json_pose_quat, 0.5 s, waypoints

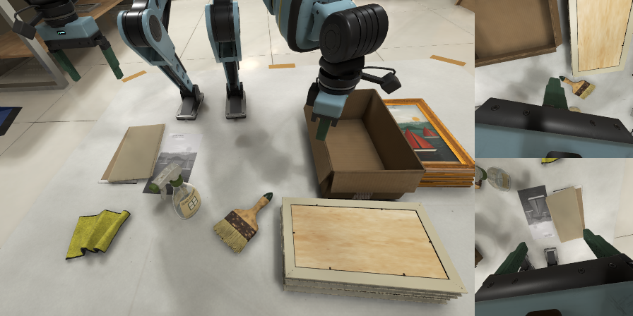R 341 -201 361, 0 0 -100, 0 -100 0, 110. L 473 357 259, 0 0 -100, 91 -41 -1, 0. Camera 837 215 604, -65 -10 -76, -6 99 -8
{"right": {"position": [0.341, -0.201, 0.361], "rotation": [0.000, -1.000, 0.000, 0.000], "gripper": 0.110}, "left": {"position": [0.473, 0.357, 0.259], "rotation": [0.002, -0.841, -0.541, 0.002], "gripper": 0.000}}

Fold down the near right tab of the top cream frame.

{"right": {"position": [0.341, -0.202, 0.354]}, "left": {"position": [0.559, 0.360, 0.210], "rotation": [0.003, -0.720, -0.694, 0.001]}}
